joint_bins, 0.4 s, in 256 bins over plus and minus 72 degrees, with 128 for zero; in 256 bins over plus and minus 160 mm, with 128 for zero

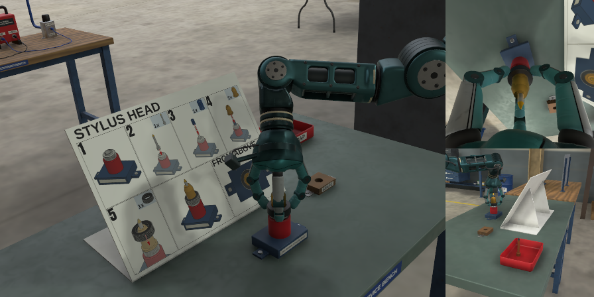R joints -38 54 42 40 -95 92, 474 402 944, 0 0 -100, 64 -77 0, 42, tips 0 -29 152, 26 15 153, -25 15 152. Torso joints 724. Camera -39 997 1448, 67 -60 -43, -69 -71 -8

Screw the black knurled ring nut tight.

125 108 169 110 154 198 41 128 140 123 113 119 119 144 119 118 128
